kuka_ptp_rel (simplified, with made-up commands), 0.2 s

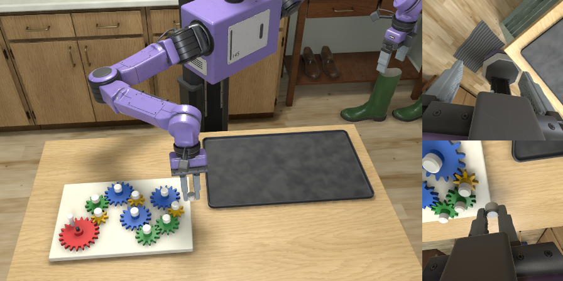R joints 124 96 63 106 -73 -101 -105, 464 -537 982, 28 -17 -94, 54 84 0, 21. L joints 147 20 30 78 -3 -97 53, 556 211 1125, 0 0 -100, 0 -100 0, 94. Torso joints 729. Base. Camera 1094 -1007 1912, -55 48 -68, 66 75 -1

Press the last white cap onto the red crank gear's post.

R: PTP_REL {A1 0.99, A2 4.42, A3 1.49, A4 -3.03, A5 -0.39, A6 -1.58, A7 -5.21}
R: GRIP(0.0)
